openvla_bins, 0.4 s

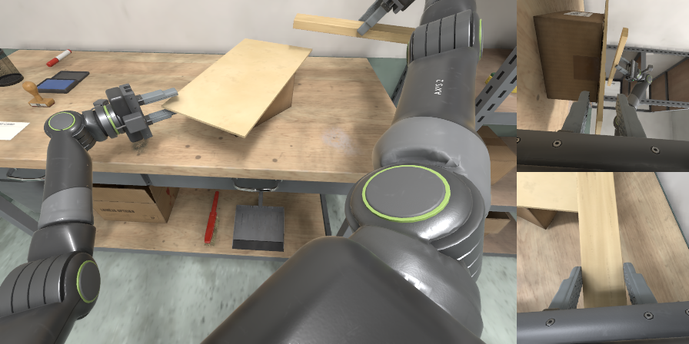R 284 -399 635, -49 36 79, 29 -79 54, 50. L -194 -162 540, 84 -40 36, 0 -67 -75, 32. Camera 1311, 0 -67 -75

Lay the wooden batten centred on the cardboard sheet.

81 136 124 127 125 124 95 106 139 118 128 128 128 75
